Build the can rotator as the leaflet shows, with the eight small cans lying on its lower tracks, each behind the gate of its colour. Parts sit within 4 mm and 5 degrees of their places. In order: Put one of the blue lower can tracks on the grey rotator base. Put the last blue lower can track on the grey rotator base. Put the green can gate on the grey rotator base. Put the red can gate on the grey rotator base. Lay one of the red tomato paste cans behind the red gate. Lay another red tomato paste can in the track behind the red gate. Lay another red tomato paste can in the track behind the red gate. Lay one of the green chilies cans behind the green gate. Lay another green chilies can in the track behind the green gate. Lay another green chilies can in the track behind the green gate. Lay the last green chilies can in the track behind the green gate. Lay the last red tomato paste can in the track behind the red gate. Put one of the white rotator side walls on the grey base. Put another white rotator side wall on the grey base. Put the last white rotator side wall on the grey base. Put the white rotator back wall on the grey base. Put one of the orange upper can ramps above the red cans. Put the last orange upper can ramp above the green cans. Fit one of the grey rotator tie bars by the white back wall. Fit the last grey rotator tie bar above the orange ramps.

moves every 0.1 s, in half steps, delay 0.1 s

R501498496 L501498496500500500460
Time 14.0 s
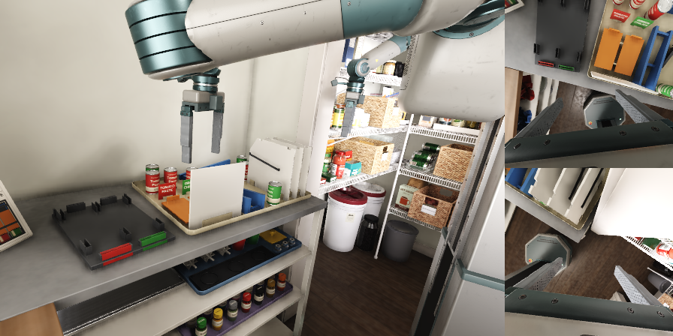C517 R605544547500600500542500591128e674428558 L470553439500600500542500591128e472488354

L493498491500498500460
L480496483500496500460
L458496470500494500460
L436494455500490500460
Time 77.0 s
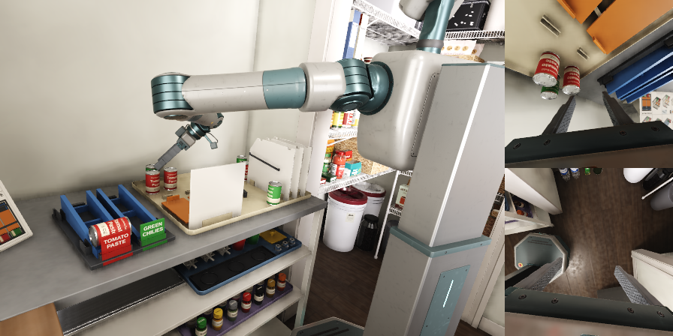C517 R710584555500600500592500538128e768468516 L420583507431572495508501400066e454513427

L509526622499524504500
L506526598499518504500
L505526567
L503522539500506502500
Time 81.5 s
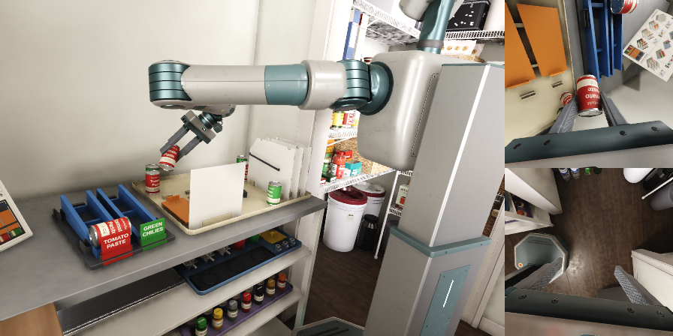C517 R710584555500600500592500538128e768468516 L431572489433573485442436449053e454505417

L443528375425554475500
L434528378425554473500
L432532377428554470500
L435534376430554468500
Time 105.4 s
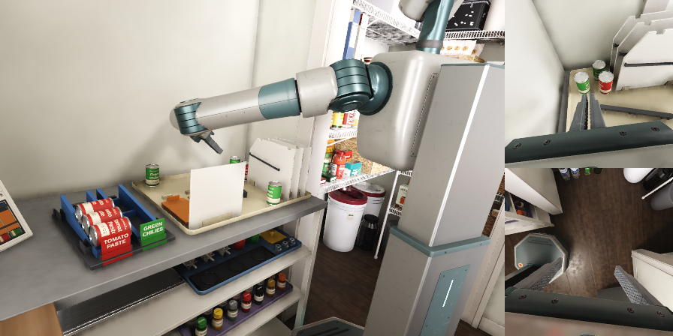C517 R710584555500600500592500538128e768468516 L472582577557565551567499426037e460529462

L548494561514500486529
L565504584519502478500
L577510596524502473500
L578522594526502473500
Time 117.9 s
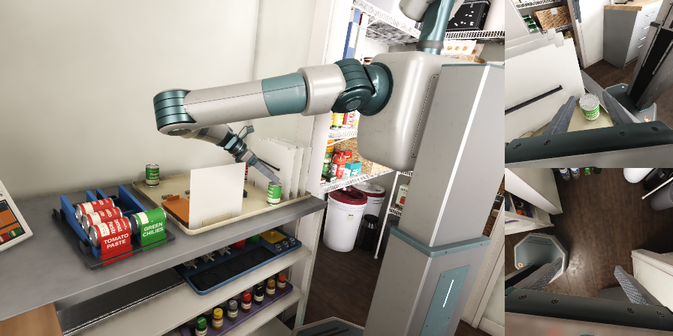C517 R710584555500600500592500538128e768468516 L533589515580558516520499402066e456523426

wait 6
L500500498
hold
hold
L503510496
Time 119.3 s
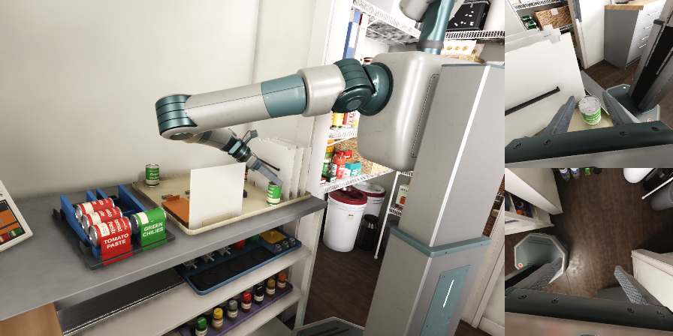C517 R710584555500600500592500538128e768468516 L536593515580558516520500402066e456526428

L502552498
L500544498
L500534498502500500500
L500520498
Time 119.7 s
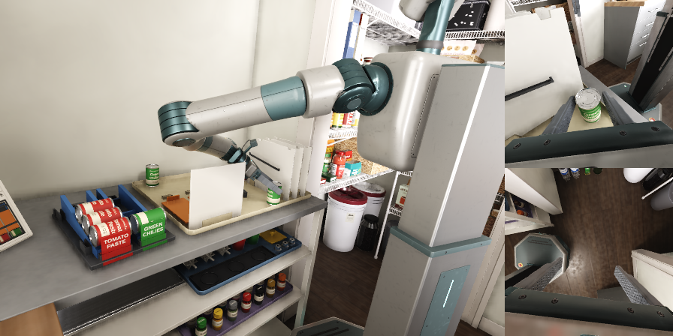C517 R710584555500600500592500538128e768468516 L536602516580558516520500402066e458531430

hold
L498500500500500500500
L500498498500500500460
L500498498500500500460
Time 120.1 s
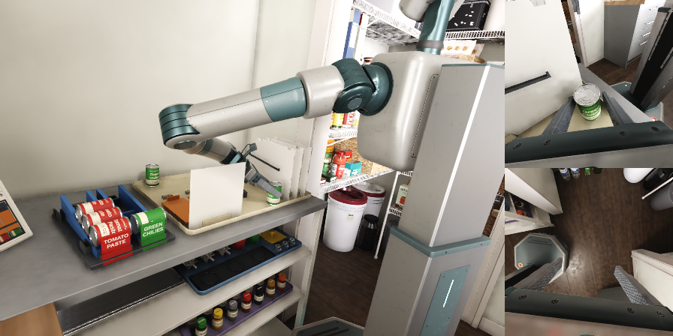C517 R710584555500600500592500538128e768468516 L536604515580557516520500402066e458532430

L500498498500500500460
L500498498500500500490
L500498498500500500490
L500498498500500500490
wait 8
L500482498
L500468498
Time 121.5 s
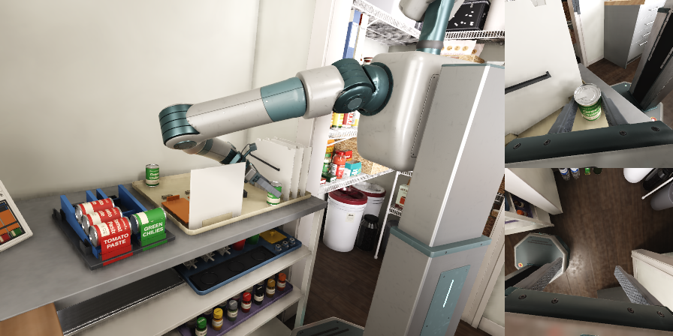C517 R710584555500600500592500538128e768468516 L536604515580557516520500402053e458532430

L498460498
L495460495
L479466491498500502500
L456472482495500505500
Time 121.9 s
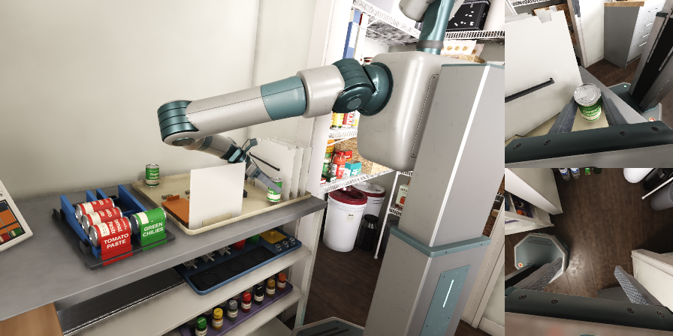C517 R710584555500600500592500538128e768468516 L536598515580558516520500402053e457528428

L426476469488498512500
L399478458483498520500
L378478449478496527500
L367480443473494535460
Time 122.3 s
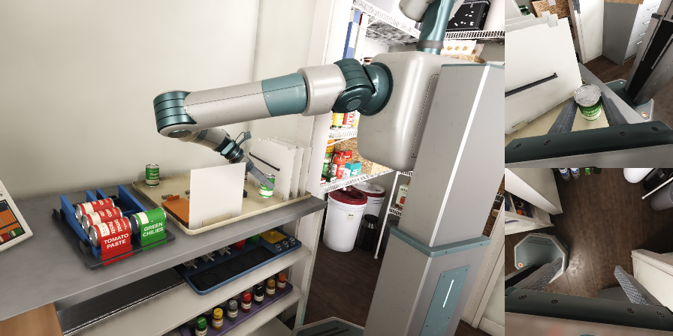C517 R710584555500600500592500538128e768468516 L523594510575565513521495402055e455520423

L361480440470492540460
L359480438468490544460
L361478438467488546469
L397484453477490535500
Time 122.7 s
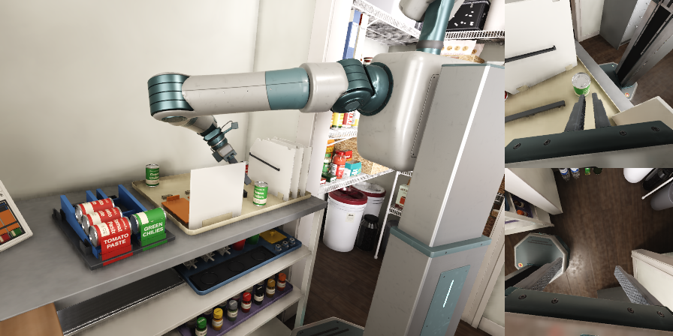C517 R710584555500600500592500538128e768468516 L502591502561579505527485405015e455512418

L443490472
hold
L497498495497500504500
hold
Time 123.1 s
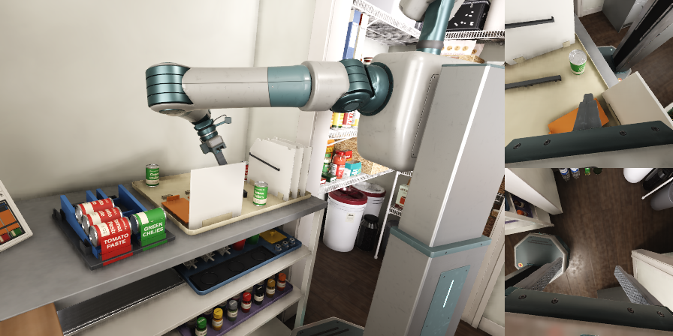C517 R710584555500600500592500538128e768468516 L489589496548588499534481408000e455508414

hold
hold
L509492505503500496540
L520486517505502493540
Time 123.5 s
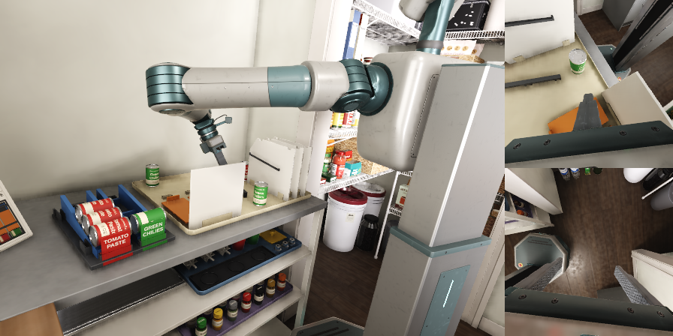C517 R710584555500600500592500538128e768468516 L489589496547588498534480408000e455509415

L543482536512504484540
L569482552518508472526
L601482557528510459500
L622486553535512452500
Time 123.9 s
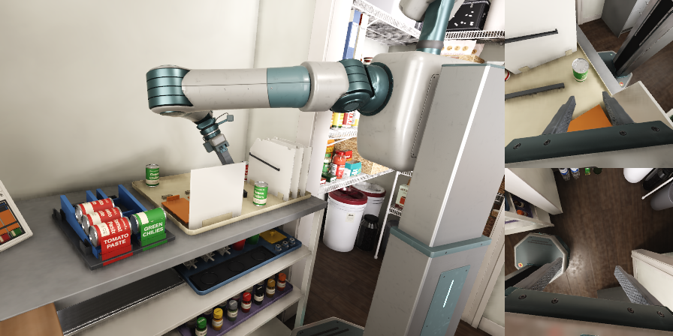C517 R710584555500600500592500538128e768468516 L497587502557582503529483406066e455512418

L625496544537510453500
L616510534534508456500
L588520522527504469500
L559524514517502480500
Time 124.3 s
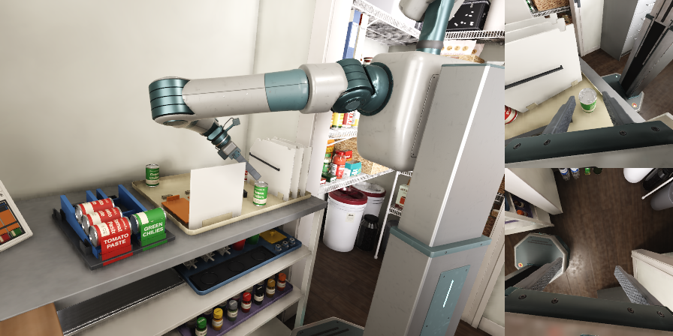C517 R710584555500600500592500538128e768468516 L515586509575565512521494402066e455517420

L529516506
L514508502
L504502499
hold
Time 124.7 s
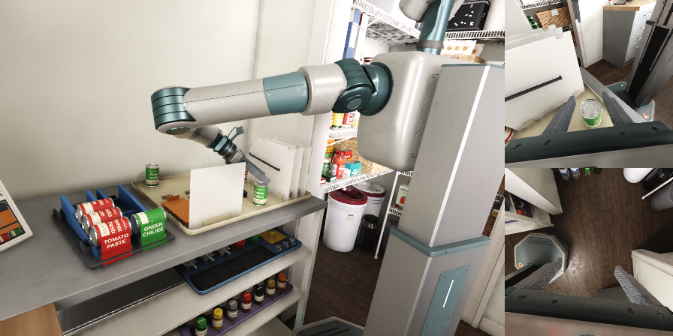C517 R710584555500600500592500538128e768468516 L523589511580558516520500402066e456521422

hold
hold
L498510498
L496522497
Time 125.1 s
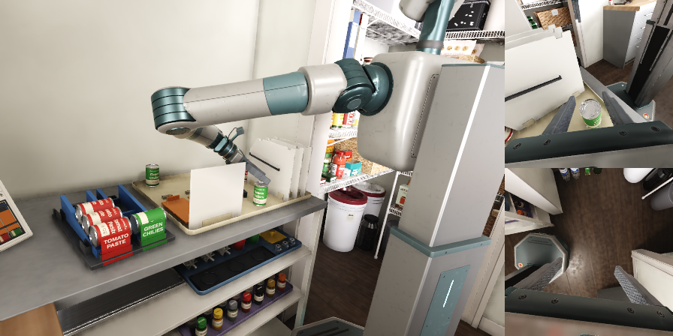C517 R710584555500600500592500538128e768468516 L523590511580558516520500402066e456521422

L496538497
L496548497502500498500
L500552498
L500550498
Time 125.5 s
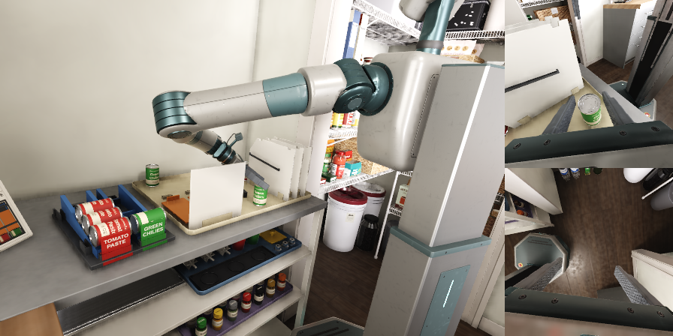C517 R710584555500600500592500538128e768468516 L522597511581557516520500402066e456525423

L500542498
L500532498
L500518498500500502500
L500508498
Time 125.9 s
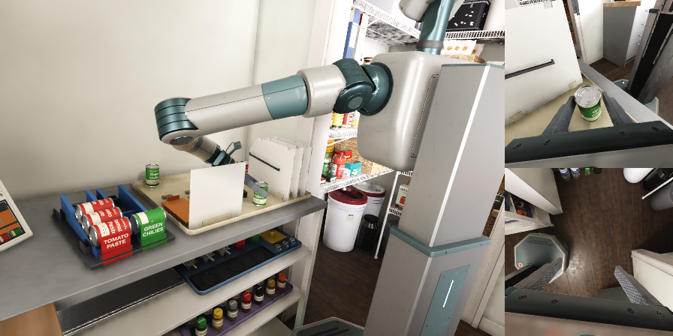C517 R710584555500600500592500538128e768468516 L522603511581557516520500402066e457528424

hold
L500498500500500500460
L500498500500500500460
L500498498500500500460
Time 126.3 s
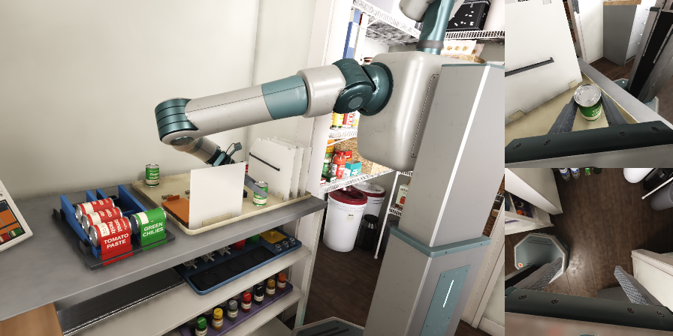C517 R710584555500600500592500538128e768468516 L522604511580557516520500402053e457528424

L500498498500500500490
L500498498500500500490
L500498498500500500490
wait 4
L500484498
L500470498
L498460498
L495460495
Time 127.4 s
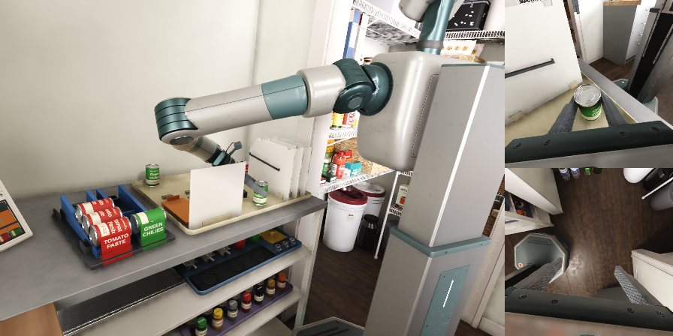C517 R710584555500600500592500538128e768468516 L522602511580557516520500402053e457527424

L481462491
L460466482
L430466468498500502500
L405466456493498505500
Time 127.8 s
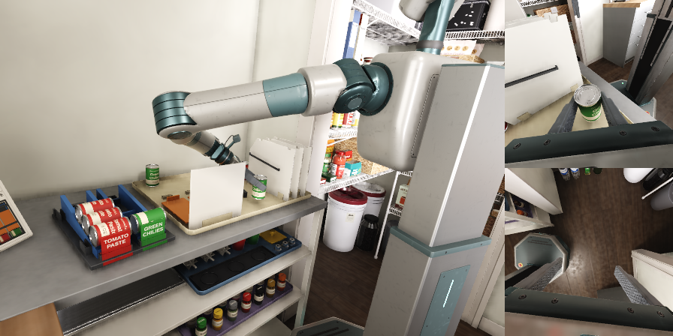C517 R710584555500600500592500538128e768468516 L519596510580558516520500402053e456523422

L384466445486498516500
L377468440478496527500
L372470436470494538500
L368472431465490546500
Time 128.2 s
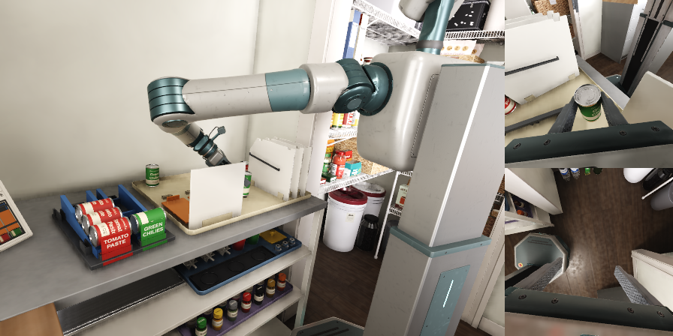C517 R710584555500600500592500538128e768468516 L502591502576564513521495402053e456515415

L369472427463488551500
L370472419462484557500
L375472410461482563500
L379472400462480567500
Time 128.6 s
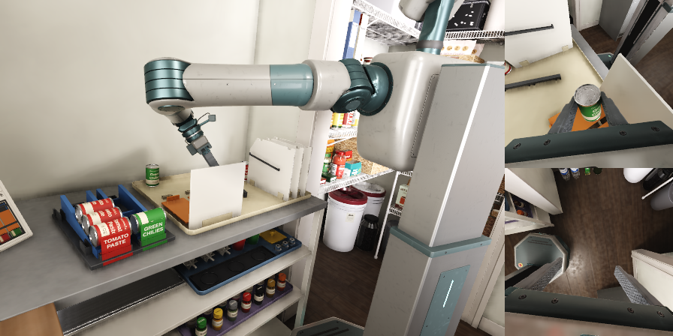C517 R710584555500600500592500538128e768468516 L480586491554584502531483406053e456505409

L384470393464478570500
L386468389468478570500
L386468389472478571500
L386470393474478571500e519462452
